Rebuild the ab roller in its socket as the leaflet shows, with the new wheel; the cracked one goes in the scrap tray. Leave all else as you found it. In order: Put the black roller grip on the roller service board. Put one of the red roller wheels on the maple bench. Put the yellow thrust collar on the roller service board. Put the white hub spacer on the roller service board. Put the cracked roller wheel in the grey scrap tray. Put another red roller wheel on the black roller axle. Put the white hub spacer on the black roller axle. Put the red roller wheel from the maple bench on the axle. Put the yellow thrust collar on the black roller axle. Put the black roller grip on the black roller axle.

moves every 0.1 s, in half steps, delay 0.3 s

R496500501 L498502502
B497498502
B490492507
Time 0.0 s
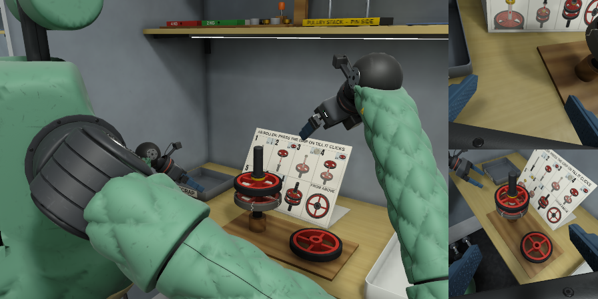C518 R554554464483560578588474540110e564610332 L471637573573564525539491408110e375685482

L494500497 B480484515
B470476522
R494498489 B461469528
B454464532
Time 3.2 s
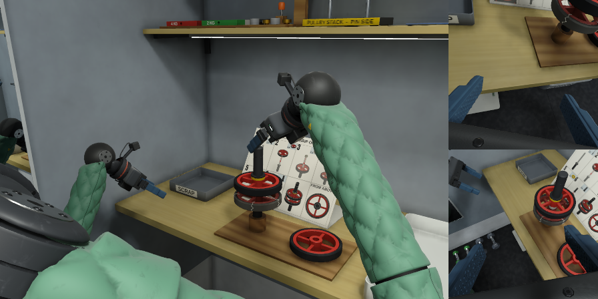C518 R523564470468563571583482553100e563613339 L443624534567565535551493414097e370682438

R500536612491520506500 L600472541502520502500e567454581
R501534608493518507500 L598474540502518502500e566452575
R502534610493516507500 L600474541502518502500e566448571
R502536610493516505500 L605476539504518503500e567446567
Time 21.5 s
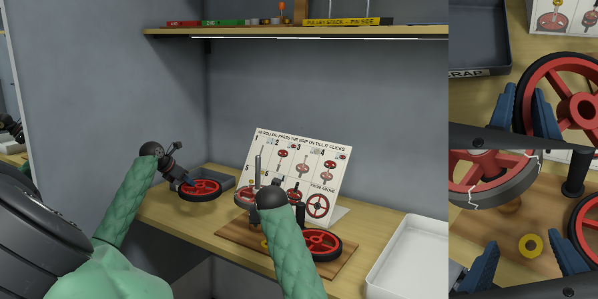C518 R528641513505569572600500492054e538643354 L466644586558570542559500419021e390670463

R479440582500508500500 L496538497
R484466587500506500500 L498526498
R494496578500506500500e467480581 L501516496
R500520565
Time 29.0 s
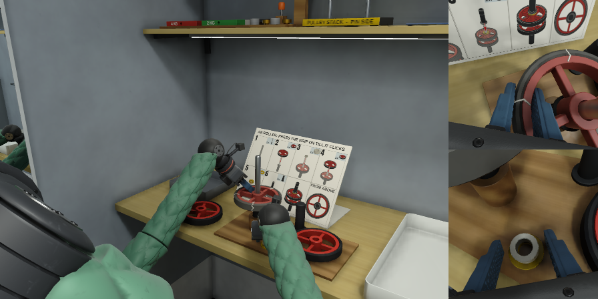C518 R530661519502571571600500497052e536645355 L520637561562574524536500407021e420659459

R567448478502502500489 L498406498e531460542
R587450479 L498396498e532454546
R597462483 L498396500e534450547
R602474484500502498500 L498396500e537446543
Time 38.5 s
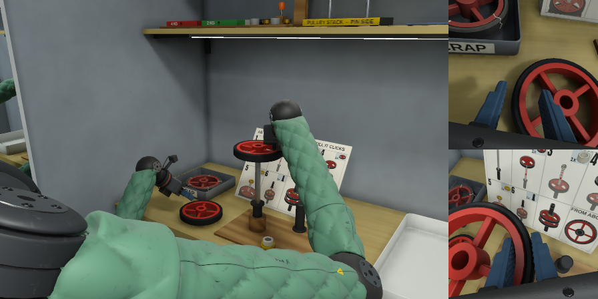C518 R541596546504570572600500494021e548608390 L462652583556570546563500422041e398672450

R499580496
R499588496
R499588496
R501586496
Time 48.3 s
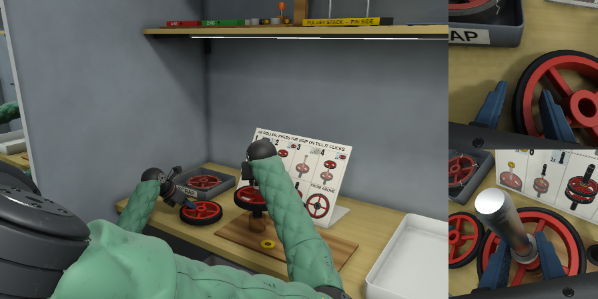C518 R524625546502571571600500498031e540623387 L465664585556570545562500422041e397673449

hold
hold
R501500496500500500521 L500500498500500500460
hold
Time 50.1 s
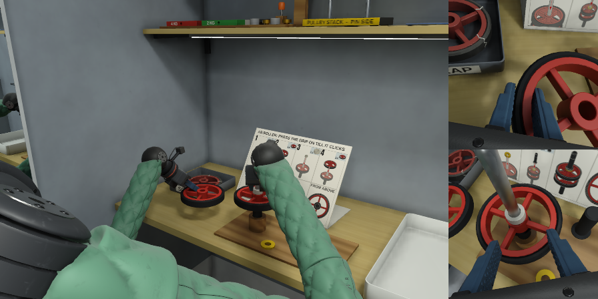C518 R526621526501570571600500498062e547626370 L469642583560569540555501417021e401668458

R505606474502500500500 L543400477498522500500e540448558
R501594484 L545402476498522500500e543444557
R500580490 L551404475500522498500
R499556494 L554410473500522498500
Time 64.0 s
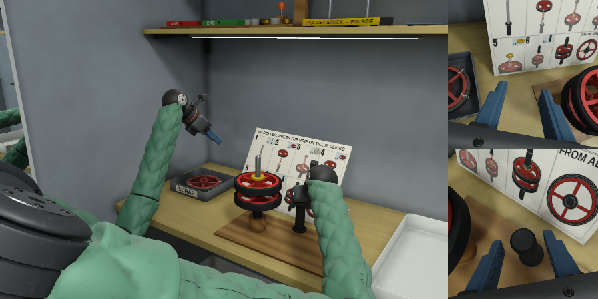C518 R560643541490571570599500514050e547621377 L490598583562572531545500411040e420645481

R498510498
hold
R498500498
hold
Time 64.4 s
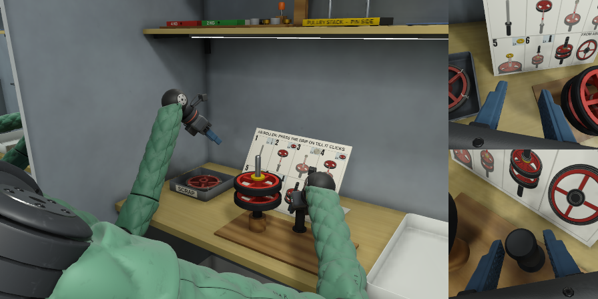C518 R559648543490571570599500514050e544623379 L490598583562572531545500411040e420645481

R498500498500500500460
R498498498500500500460
R498498498500500500460
R498500498500500500469
R498496498e491500519
R498474498
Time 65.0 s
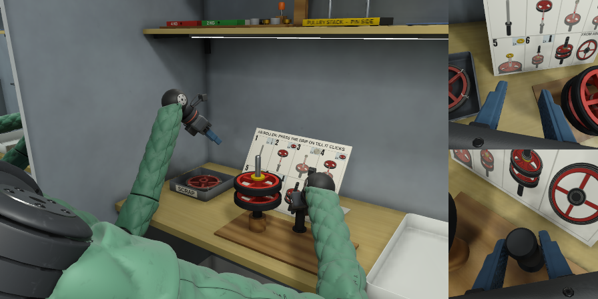C518 R559649543490571570599500514031e544623379 L490598583562572531545500411040e420645481

R499448496
R497416491
R495398485
R494388479
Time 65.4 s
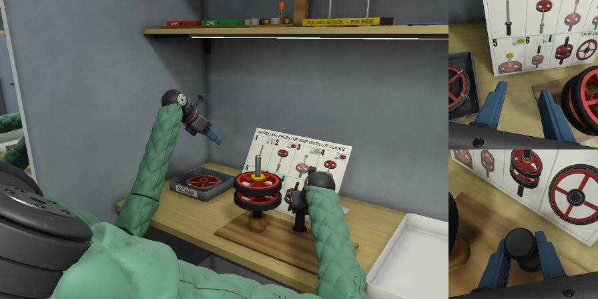C518 R559648543490571570599500513031e544623380 L490598583562572531545500411040e420645482

R491388472
R483390470e519464508
R479386470e517462509
R470392474e513462517
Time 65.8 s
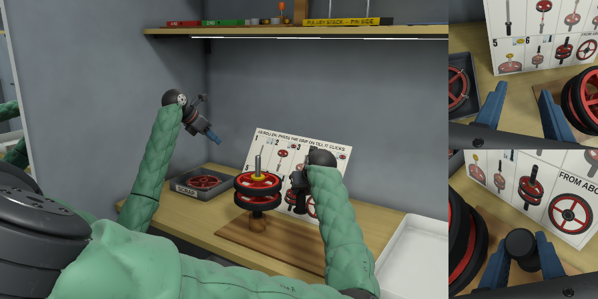C518 R559627541491571570599500513031e549616378 L490598583562572531545500410040e420645482

R465392481
R453398489
R443398498
R428410507
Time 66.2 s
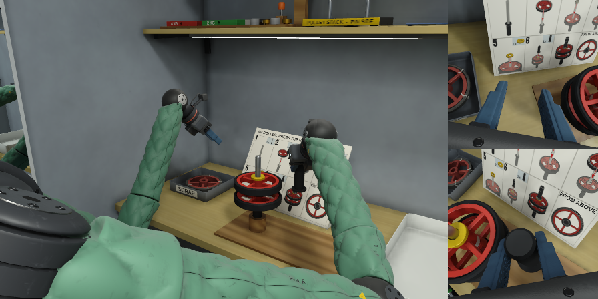C518 R555605535490571570599500513031e554609377 L490597583562572531545500411040e420645481

R417420511
R415444509
R420462504
R433482500
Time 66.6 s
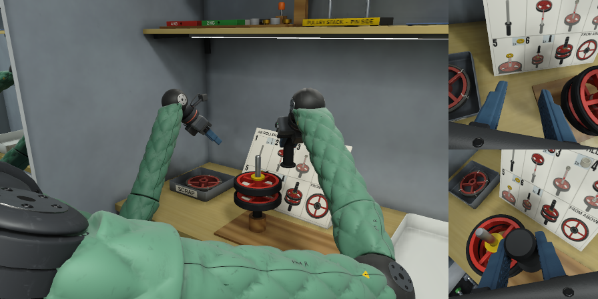C518 R546587534490571570599500513031e556601382 L490598583562572531545500411040e420645482

R456492496e484504523
R477498494500500500500
hold
hold
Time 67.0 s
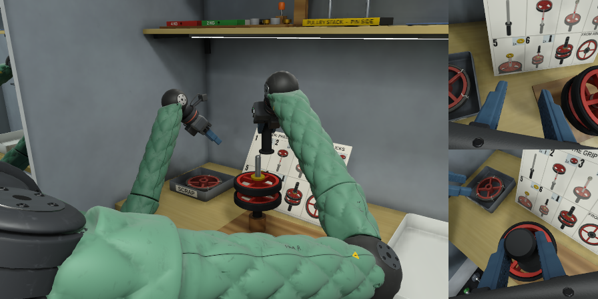C518 R528576536491571570599500513031e554598389 L490598583562572531545500410040e420645482

hold
hold
hold
R501500496
hold
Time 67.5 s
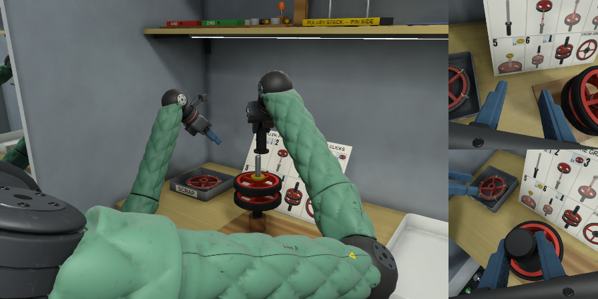C518 R525575536490571570599500513031e553599390 L490598583562572531545500411040e420645481

hold
hold
R495502517
R491504537
R489510547
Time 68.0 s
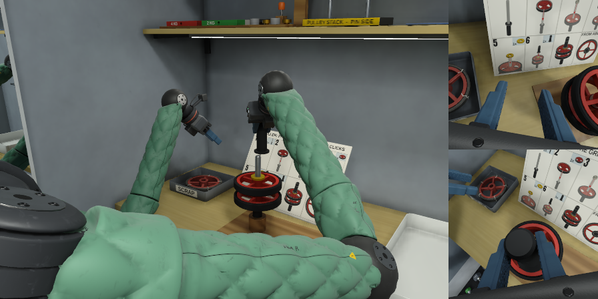C518 R525575536490571570599500513031e553599390 L490598583562572531545500411040e420645481

R494518542
R496524524
R499524506
R499524496
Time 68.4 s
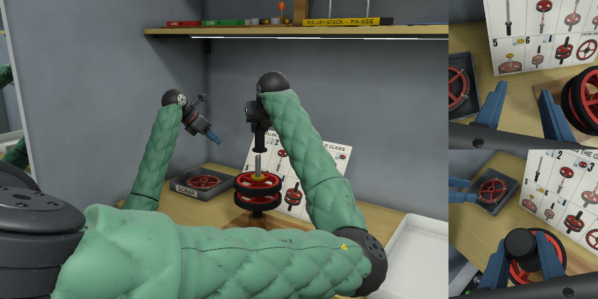C518 R524576542490571570599500513031e550597394 L490598583562572531545500411040e420645481

R501524496
R499528496
R498534498
R498548498
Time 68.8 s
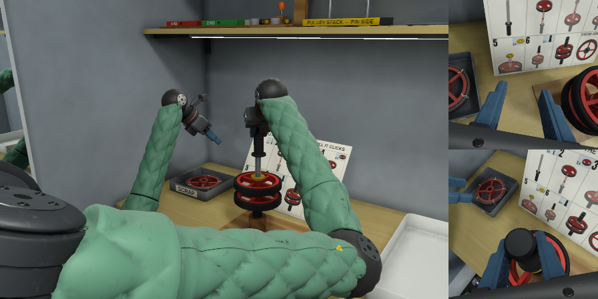C518 R524582546490571570599500513031e549599396 L490598583562572531545500410040e420645481

R501560496
R501558496
R501544496
R501534496
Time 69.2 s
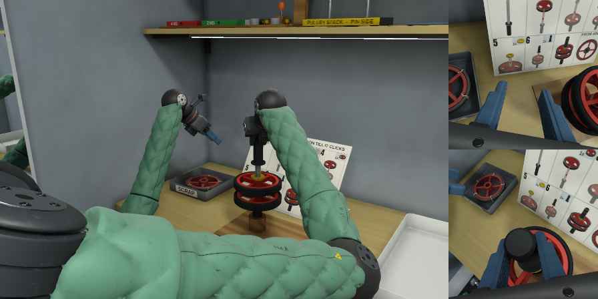C518 R523591546490571570599500513031e548603394 L490598583562572531545500411040e420645481

R501526496
R499524496
R499526496
R500528498
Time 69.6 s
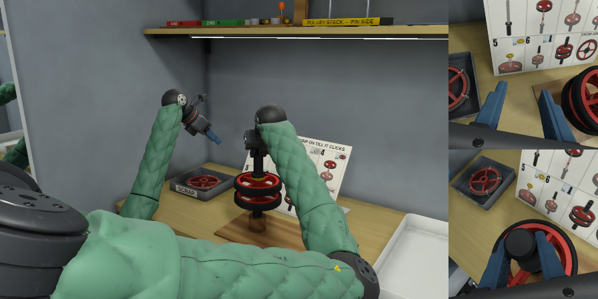C518 R524599546490571570599500513031e547608391 L490598583562572531545500411040e420645481

R502524500
R502514502
R502502502
R500492502e493492517
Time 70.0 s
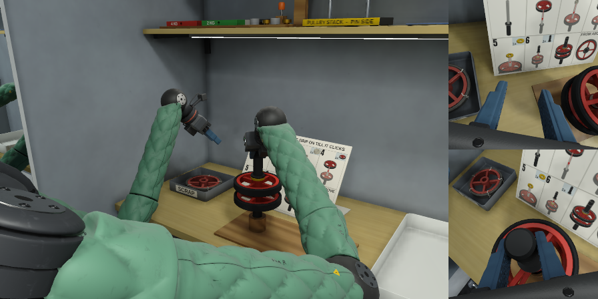C518 R523600545490570571599500513031e547609390 L489597583562572531545500411040e420645481

R498486498
R497484493
hold
hold
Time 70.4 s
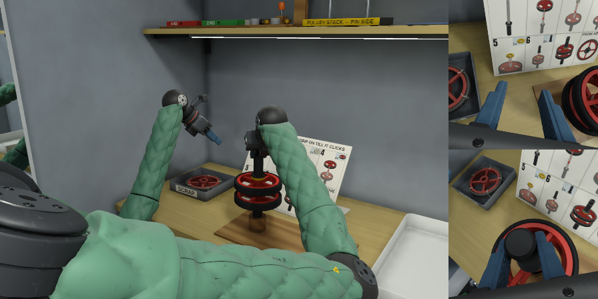C518 R524600546490571570599501513031e547609392 L490598584562572531545500411040e420645482

hold
hold
R500504498
R501512496500500500527
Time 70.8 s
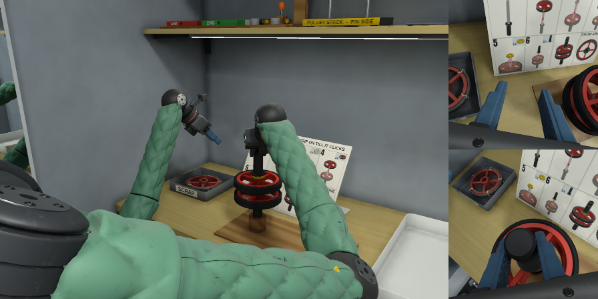C518 R523598546490571570599500513031e547608392 L490597583562572531545500411040e420645481

R501510496
R501502494500500498500
hold
hold
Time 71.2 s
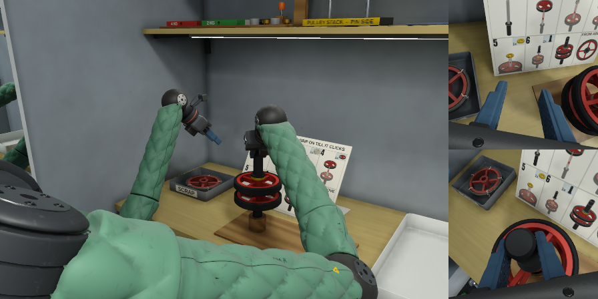C518 R524600546490571570599501513031e546609392 L490598583562572531545500411040e420645481

hold
R499500496
R504490476500502500500
R511476453500506500514
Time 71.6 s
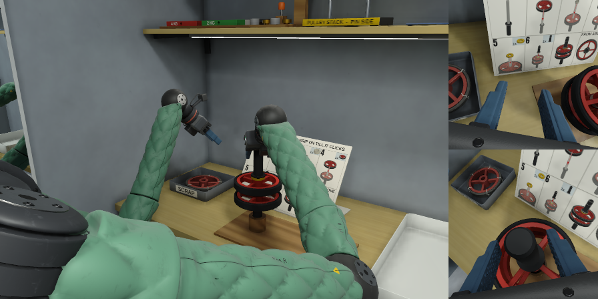C518 R524599546491571570599500513058e547609391 L490598583562572531545500411040e420645481

R525462431500512500500
R537452419500516500500
R556448417500520500500
R567450425500520500500
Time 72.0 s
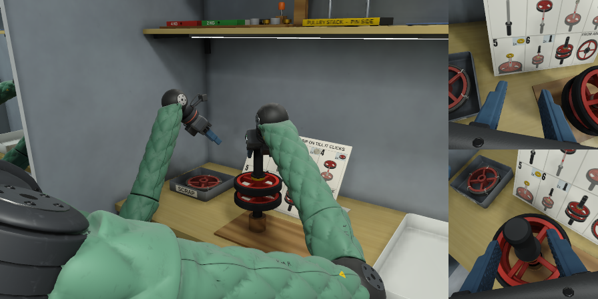C518 R525596540493571570599500511058e549609388 L490598583562572531545500410040e420645481

R568456441500518500500
R563462455500514500500
R548474468500510500500
R535482478
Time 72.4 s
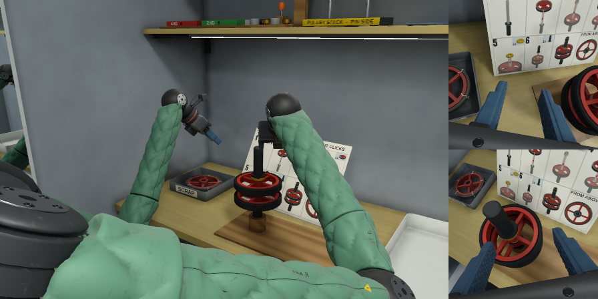C518 R537586524502571571600500497072e556606377 L490597583562572531545500411040e420645481

R514490490500502500500
R505496497
hold
hold
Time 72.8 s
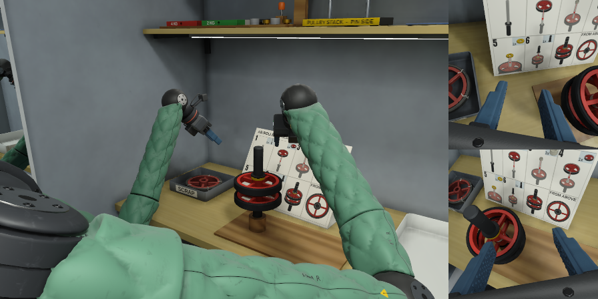C518 R546581518506570571600500491072e560603370 L490598583562572531545500411040e420645481

hold
hold
R496500499
hold
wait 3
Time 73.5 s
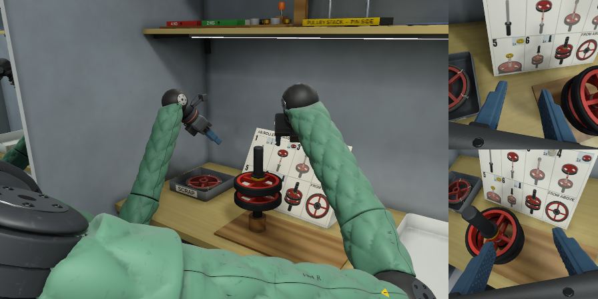C518 R547581518507571571600500491072e560603370 L490598583562572531545500410040e420645481

hold
hold
hold
hold
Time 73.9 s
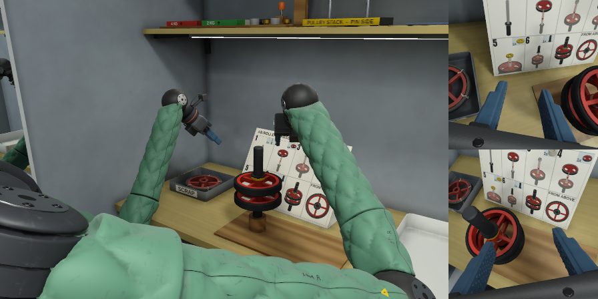C518 R546581519507571571600500491072e560603370 L490598583562572531545500411040e420645481

hold
hold
hold
hold
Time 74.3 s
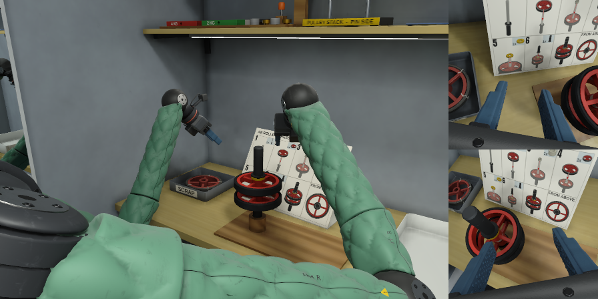C518 R546581519507571571600500491072e560603370 L490598583562572531545500411040e420645481

done
